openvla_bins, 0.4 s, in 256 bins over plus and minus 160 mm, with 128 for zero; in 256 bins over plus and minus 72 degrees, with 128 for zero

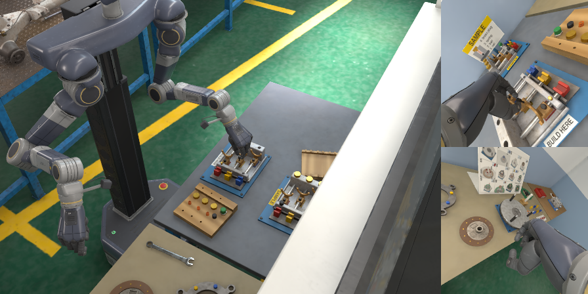R -397 289 1321, 2 70 71, 8 71 -70, 10, tips 18 29 106, 18 65 108, 6 43 74, -10 40 66, -21 39 59. L 76 30 1776, 9 68 73, -66 -51 56, 4, tips 15 -34 123, 16 -60 126, 7 -45 63, -10 -43 56, -22 -42 51. Base. Camera 1358, -2 -70 -71

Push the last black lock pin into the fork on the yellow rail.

128 128 128 128 128 128 28 128 128 128 128 128 128 128 128 128 128 128 128 128 128 128 128 124 123 126 124 132 25 128 129 128 128 126 128 127 129 133 128 131 133 128 130 132 128 128 128
